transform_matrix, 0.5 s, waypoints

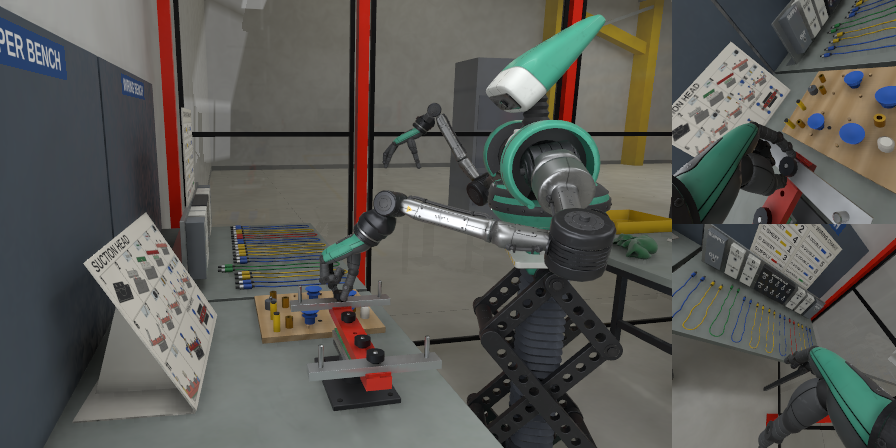R 376 -481 304, 0 0 -100, 100 0 0, 96, tips 15 -12 123, 21 106 124, 4 106 125, -13 107 122, -28 104 102. L 451 369 112, 1 0 -100, -99 12 -1, 3, tips 0 -35 124, 29 -61 125, 7 -45 74, -10 -41 66, -21 -40 60. Base. Camera 279 1348 463, 18 -96 -20, -98 -18 1
right matrix: -0.004 1.000 0.003 0.376 1.000 0.004 -0.004 -0.481 -0.004 0.003 -1.000 0.304; gripper: 0.096; thumb: 0.015 -0.012 0.123; index: 0.021 0.106 0.124; middle: 0.004 0.106 0.125; ring: -0.013 0.107 0.122; little: -0.028 0.104 0.102
left matrix: -0.117 -0.993 0.010 0.451 -0.993 0.117 0.001 0.369 -0.002 -0.010 -1.000 0.112; gripper: 0.003; thumb: 0.000 -0.035 0.124; index: 0.029 -0.061 0.125; middle: 0.007 -0.045 0.074; ring: -0.010 -0.041 0.066; little: -0.021 -0.040 0.060
base: 0.000 0.000 0.000

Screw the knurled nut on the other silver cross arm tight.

right matrix: -0.001 1.000 -0.001 0.376 1.000 0.001 0.000 -0.480 0.000 -0.001 -1.000 0.304
left matrix: -0.121 -0.993 0.002 0.451 -0.993 0.121 0.006 0.370 -0.006 -0.001 -1.000 0.112; gripper: 0.019; thumb: 0.010 -0.023 0.124; index: 0.020 -0.071 0.125; middle: 0.007 -0.044 0.073; little: -0.021 -0.040 0.059
